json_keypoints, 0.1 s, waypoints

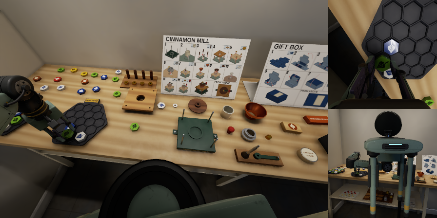R 554 352 57, 0 0 -100, 72 -70 0, 39. Base. Head -10 52. Camera 230 -13 539, 61 -11 -79, -17 -98 0
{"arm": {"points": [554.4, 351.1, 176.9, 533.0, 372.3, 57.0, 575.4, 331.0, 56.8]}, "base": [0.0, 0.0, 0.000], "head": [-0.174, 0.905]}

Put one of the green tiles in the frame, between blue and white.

{"arm": {"points": [553.8, 350.7, 174.5, 535.6, 368.8, 54.6, 571.6, 333.6, 54.4]}, "base": [0.3, -0.4, 0.000], "head": [-0.173, 0.901]}
